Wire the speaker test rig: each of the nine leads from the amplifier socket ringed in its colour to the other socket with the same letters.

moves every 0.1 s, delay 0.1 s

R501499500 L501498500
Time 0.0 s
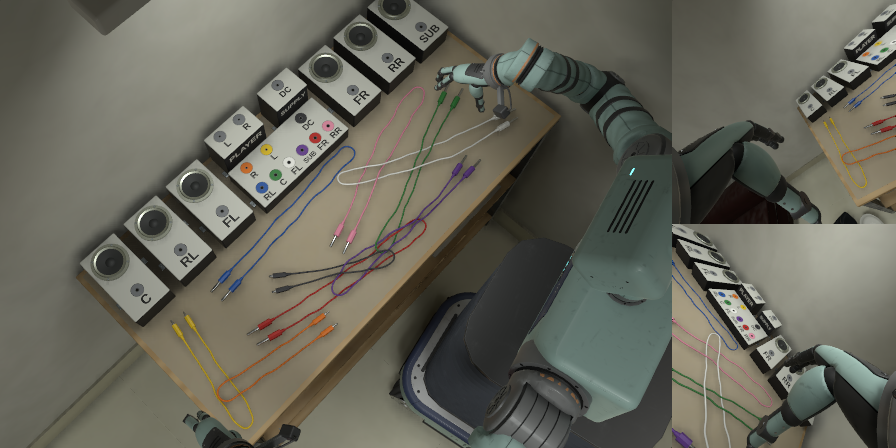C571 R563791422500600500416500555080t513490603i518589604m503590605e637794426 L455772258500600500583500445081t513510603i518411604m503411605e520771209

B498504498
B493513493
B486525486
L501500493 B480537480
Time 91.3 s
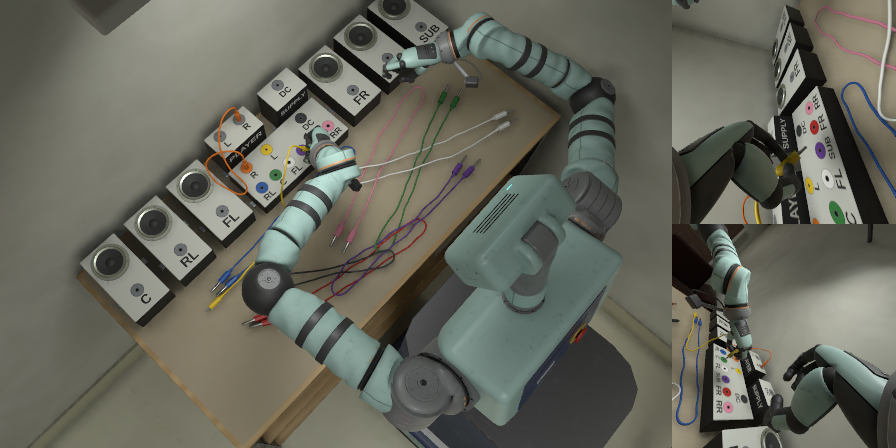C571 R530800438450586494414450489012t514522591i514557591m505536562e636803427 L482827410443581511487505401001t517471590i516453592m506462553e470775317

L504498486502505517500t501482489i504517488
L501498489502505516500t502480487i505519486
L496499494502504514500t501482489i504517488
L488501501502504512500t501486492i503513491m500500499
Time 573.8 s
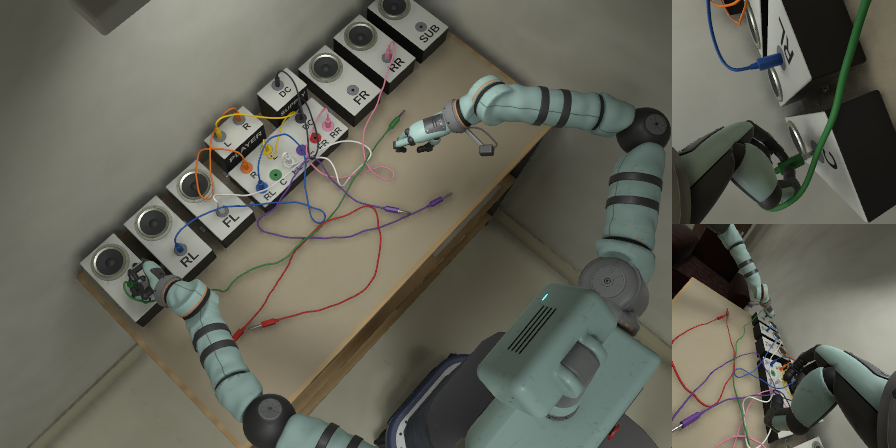C571 R537800396475597497404474487012t514522591i514556591m505537562e642770390 L391833335416551480525503403003t514473591i515452593m505462552e472786263

L501507498t502485492i503514491m500500501
L501508498t503483491i504516489
L500505498t503481489i504518487
Lt504479487i505520485
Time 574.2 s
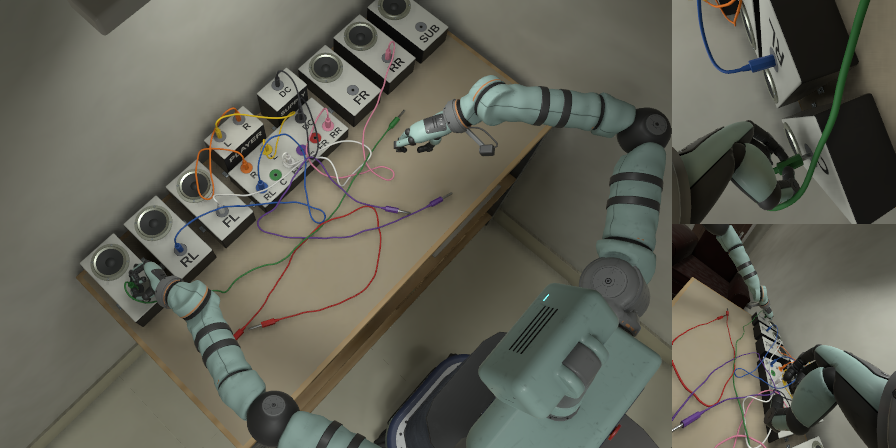C571 R537800396474597497404474487012t514522591i514556591m505537562e642770390 L391835335416551480525503403003t513472591i515452593m505462553e473788265

Lt504477485i505521483
Lt505476484i506522482
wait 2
L501501498t504478486i505520484m500501501
L501499498t503487493i503510492m500501504
L501499498t501499498i500498497m500501507
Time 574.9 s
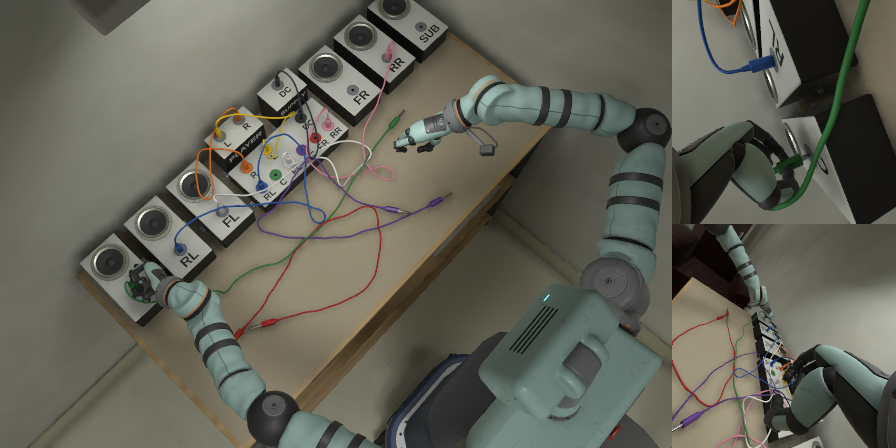C571 R537800396474597497404474487012t514522591i514556591m505537562e642770390 L391836335416551480525503403003t513472591i515452593m505462553e473788265

L501498498t501504500i499493499m500500506
L502495498t501504500i499493500m500500505
L502491497t501504500i499494500m500501503e499493500
L501488496i500498500m500501503e499492500
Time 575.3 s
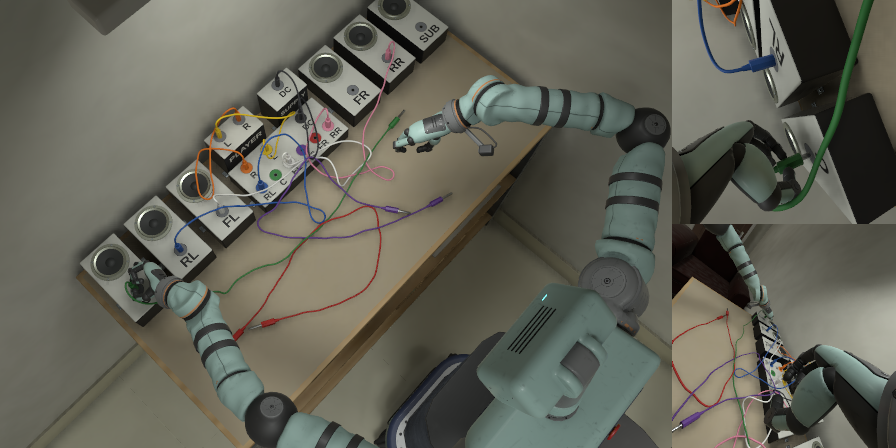C571 R537800396475597497404474487012t514522591i514556591m505537562e642770390 L391835335417551480525503403008t514475591i515447591m505463560e473787264

L501488495t500501500e499495499
Lt500499500i500501500e501498501
L501497498
hold
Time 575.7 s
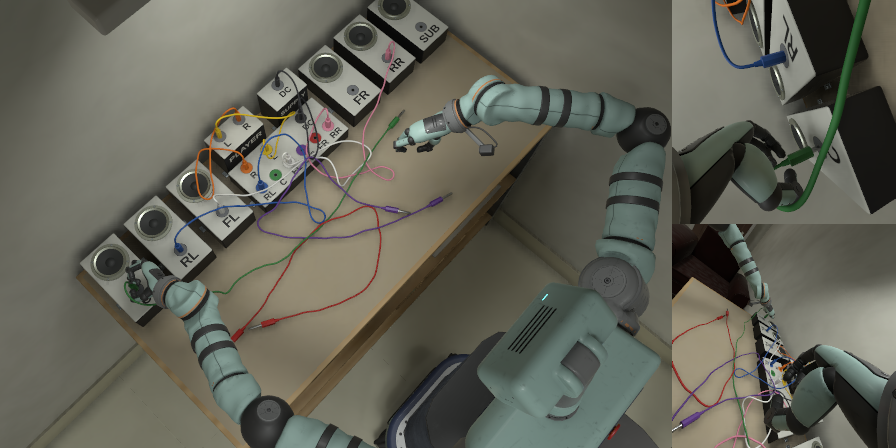C571 R537800396474597497404474487012t514522591i514556591m505537562e642769390 L391832334416551480525503403010t515477590i515445591m505464563e472784262

hold
Lt500498500i500502500
Lt500496500i501505500
hold
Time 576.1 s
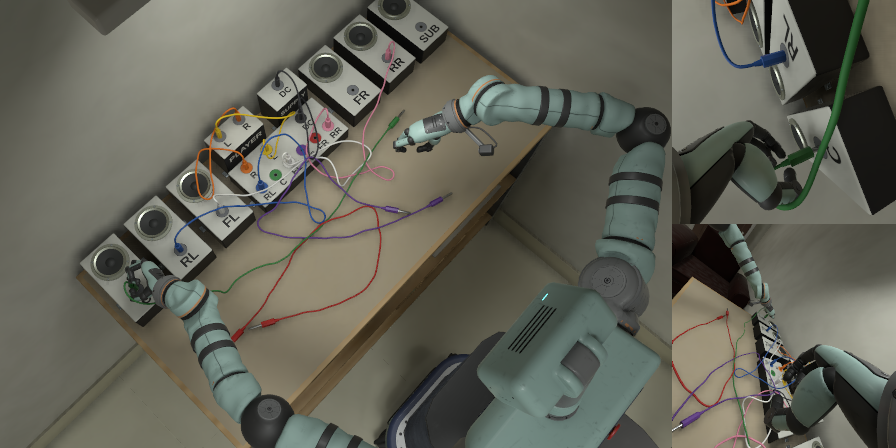C571 R537800396475597497404474487012t514522591i514556591m505537562e642770390 L391831334416551480525503403008t515475590i515446591m505464563e472784263

Li501505500
Lt500498500i500505500
Li500505500
Lt500498500i500499500
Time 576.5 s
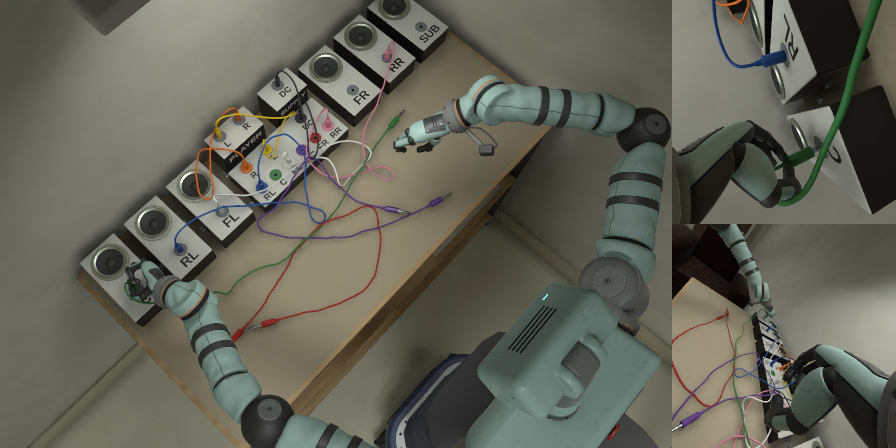C571 R537800396475597497404474487012t514522591i514556591m505537562e642770390 L391831334416551480525503403002t515472590i515451592m505464563e472784263

Lt500499499i501503499m500500499
Lt500494497i501507496m500500498
Lt501491495i502512494m500500497
Lt501490495i502511494m500500497
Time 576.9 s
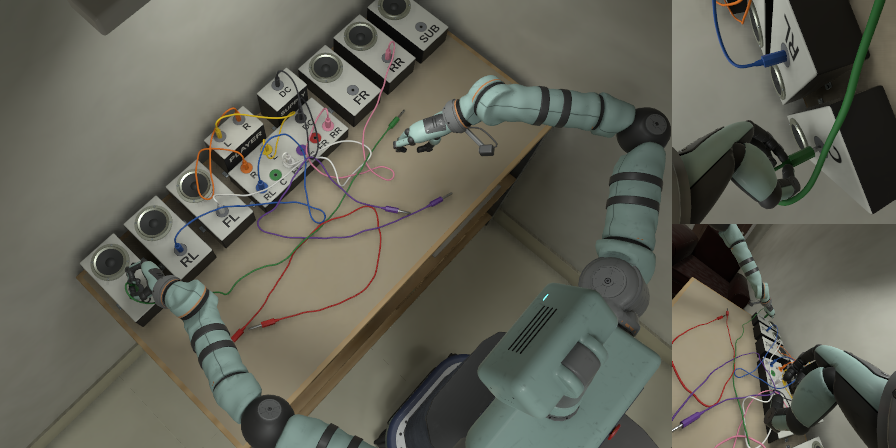C571 R537800396475597497404474487012t514522591i514556591m505537562e642770390 L391831334416551480525503403000t515470590i516454591m505464561e472784263

Lt501491496i502510495m500500497
Lm500500497
hold
Lt501490495i502510494m500500497
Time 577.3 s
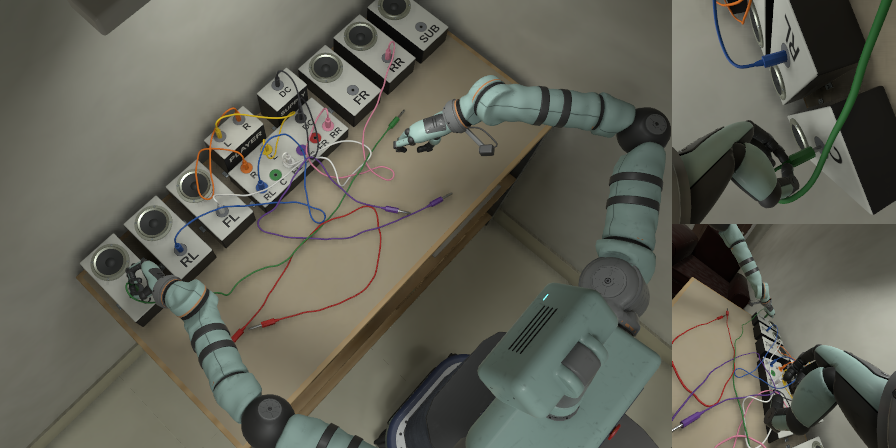C571 R537800396475597497404474487012t514522591i514556591m505537562e642770390 L391831334416551480525503403000t514469590i516455591m506464558e472784263

Lt502487493i503512492
L500502498t503481488i504518486m500500498
L500504498t504478485i505520483m500499498
L501507499i505521483
L500510499
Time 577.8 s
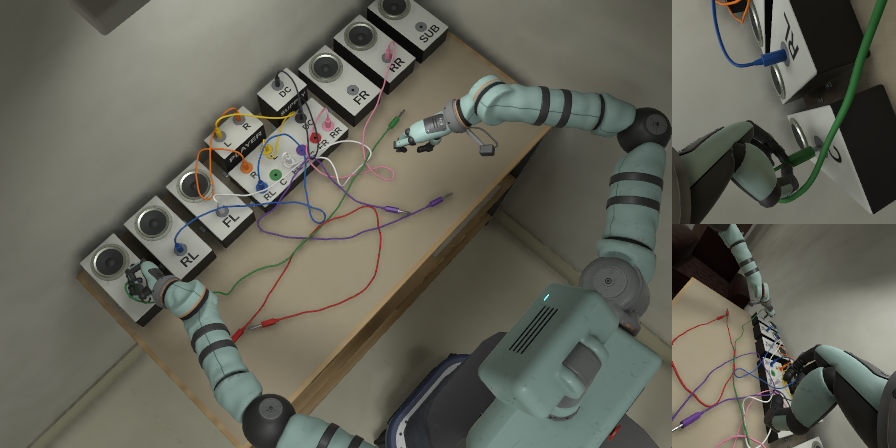C571 R537800396474597497404474487012t514522591i514556591m505537562e642770390 L390831334416551480525503403000t514469590i516455591m506464555e472784263

L500512498m500499499
L500515498
L499514498
L500509498
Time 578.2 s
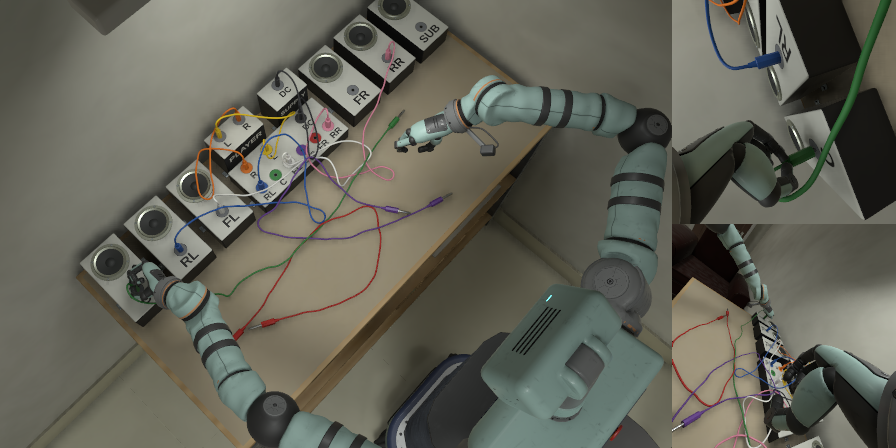C571 R537800396474597497404474487012t514522591i514556591m505537562e642770390 L390834334416551480525503403000t514468590i516455592m506462553e473787265

hold
L500509498
hold
hold
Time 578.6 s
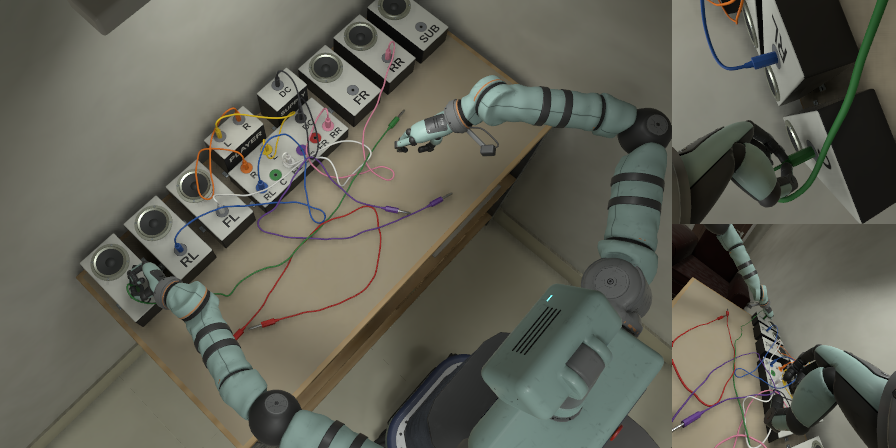C571 R538800396474597497404474487012t514522591i514556591m505537562e642770390 L390834335416551480525503403000t514468590i516455591m506462553e474787265

L501507498
L501504498t503485490i503515489m500501502
L501501498500500500500t501498497i500501497m500500505
L502499498t501509500i499490500m500502507
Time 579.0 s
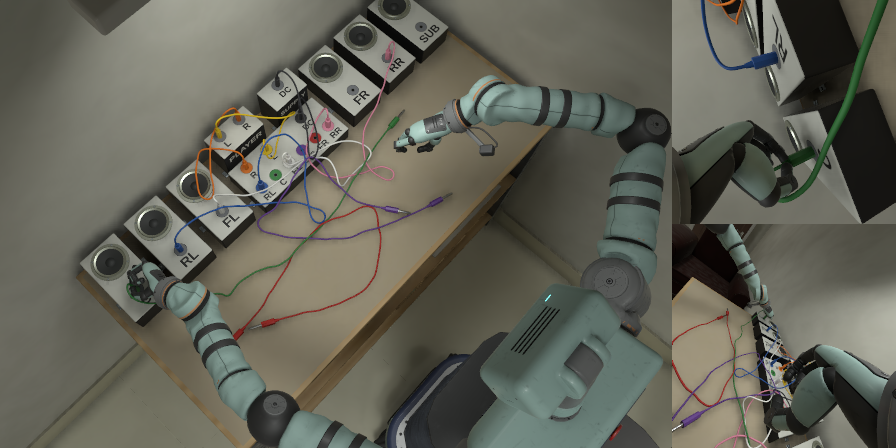C571 R537800396475597497404474487012t514522591i514556591m505537562e642770390 L390834335416551480525503403000t514468590i516455591m506463554e473787265

Lt500511501i498488500m500501504
L502498498t500512502i498487501m500500502
Lt500509501i499494500m500500503
L502497498i500499500
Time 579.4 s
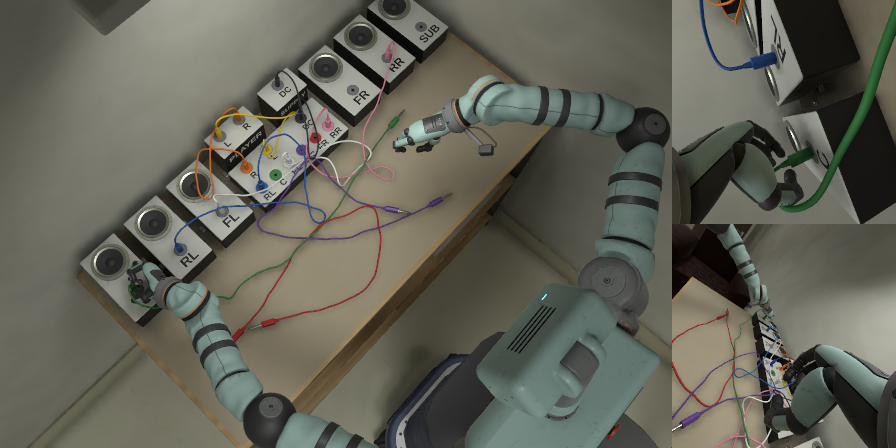C571 R537800396475597497404474487012t514522591i514556591m505537562e642770390 L390835335416551480525503403013t514478591i514442591m506463559e473786264

hold
hold
R501502496499497499500 L501498498
R501504492498494499500 L502496498t501500500
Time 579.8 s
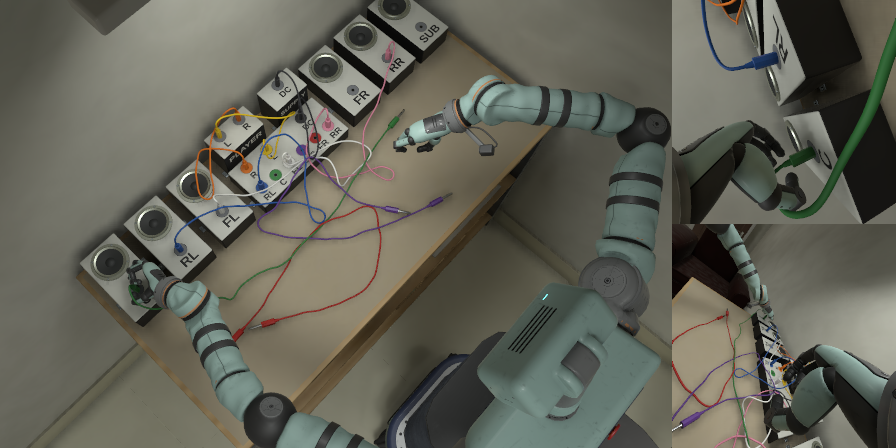C571 R537800396475597497404475486012t514522591i514556591m505537562e642769390 L390834335416551480525503403016t514481590i514443591m506464562e473786264

R501508487497490498500 L505493499
R502512482496486496500 L508491499t500499500
R502514479496484494500 L514489500t500499500
R502516477496483494500 L519487499501500499500
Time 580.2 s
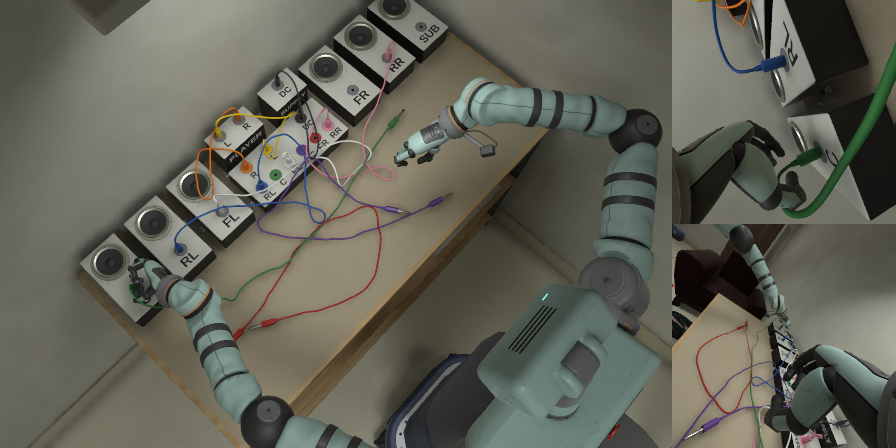C571 R538805390481597488407478471012t514522591i514556591m505537562e640773391 L393831335416551480525503403014t515480590i514443591m506464562e472784262

R502516477496482494500 L523486492502500496500t500499500
R502516477496483493500 L525484483504500493500
R502516477496483493500 L526483472506500489500t499499500e490477461
R502516477497483493500 L527482463507500486500t499500501
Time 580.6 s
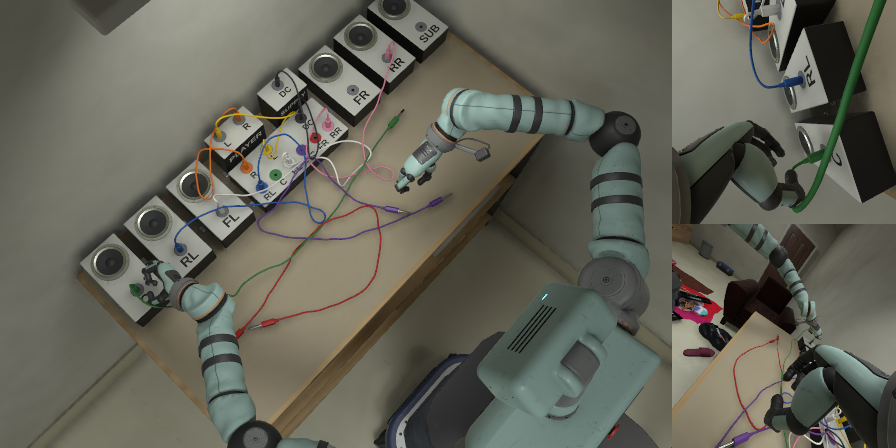C571 R539813380495598478416484448012t514522591i514556591m505537562e633778393 L403825331420558483525506403012t515478590i514443591m506464562e468778252

R502516477498483493500 L527481458508500484500
R501516477498483493500 L527481457508500483500
R501515478498484493500 L527482458508501483500
R502514480499486494500 L527482458508501483500t500500499
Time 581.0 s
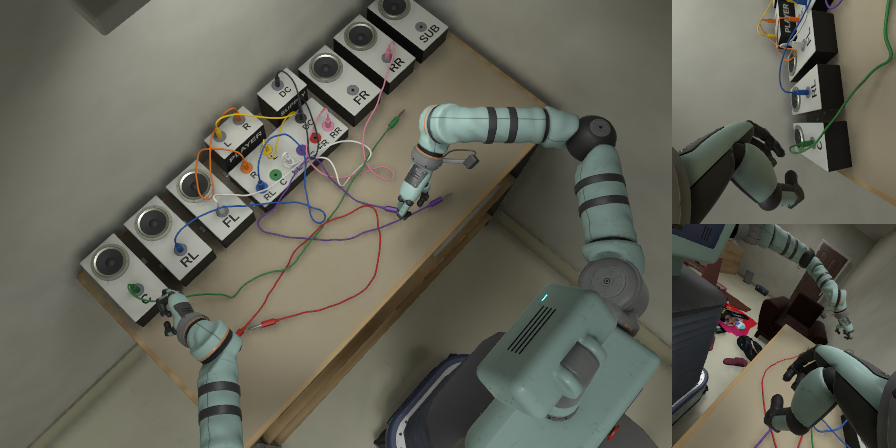C571 R540820370511596475431490428012t514522591i514556591m505537562e623783393 L415818313435576492526512404013t514478591i514443591m506464562e466767228

R502510485499489495500 L527482458508501483500
R501506490500493497500 L528482458508501483500
R501503495500497499500 L528482458509502483500
L527481458509502484500
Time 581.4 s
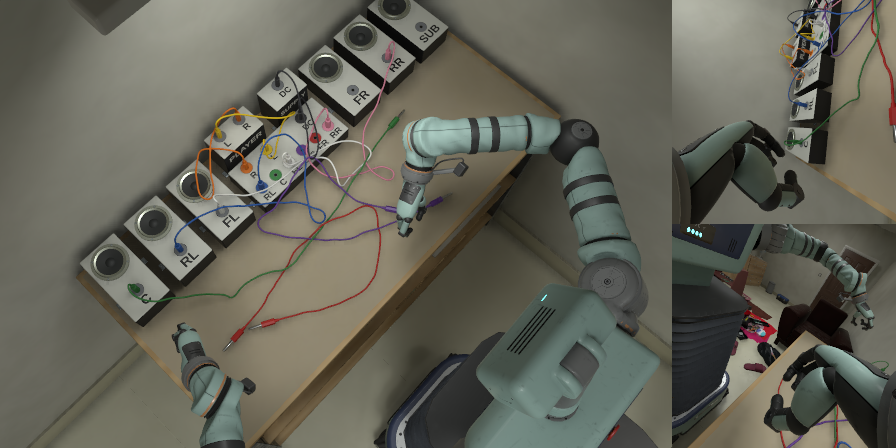C571 R541825364521595477441493419012t514522591i514556591m505537562e616785393 L428811295456590503528517405013t514478590i514443591m506464562e473760205

R501498499500500500500 L527481458509502484500
L527482458509503484500
R501499500 L525482460508503484500
L523483464508503485500
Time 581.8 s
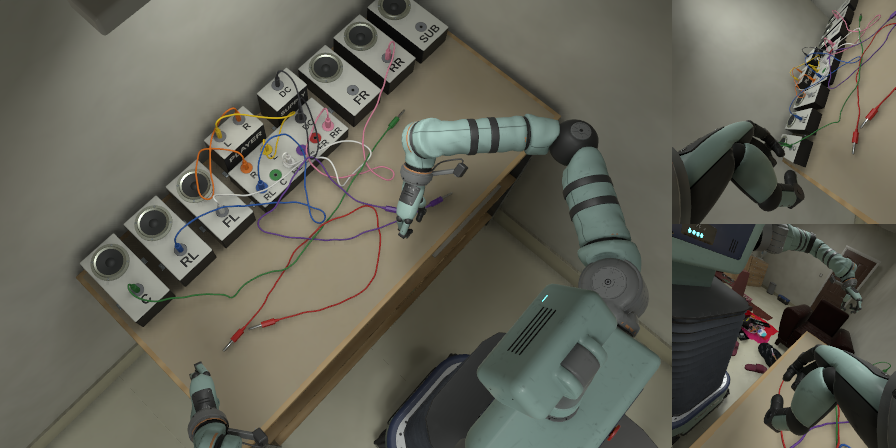C571 R541825364521595477442493419012t514522591i514556591m505537562e616786393 L440804277477596517529523407013t514478590i514443591m506464562e486756185

L517487473506502489500e521503479
L511491483504501493500
L506495492
L502498497
